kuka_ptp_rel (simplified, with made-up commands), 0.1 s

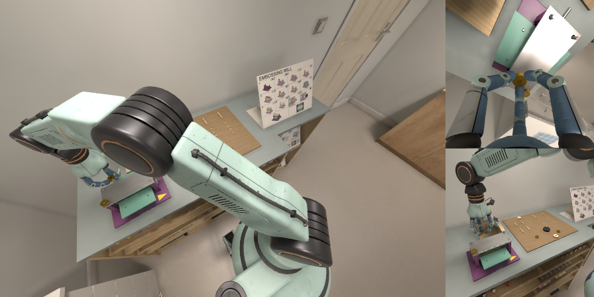R joints -45 43 67 -4 67 -139, 435 441 168, -1 -1 -100, -99 -10 1, 19, tips 0 -17 146, 15 9 146, -16 9 146. Torso joints 309. Base. Camera 33 176 691, 50 -27 -82, -47 -88 0

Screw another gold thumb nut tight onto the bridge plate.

PTP_REL {A1 -1.01, A2 1.85, A3 -3.31, A4 -0.08, A5 1.26, A6 -6.15}
GRIP(3.9)
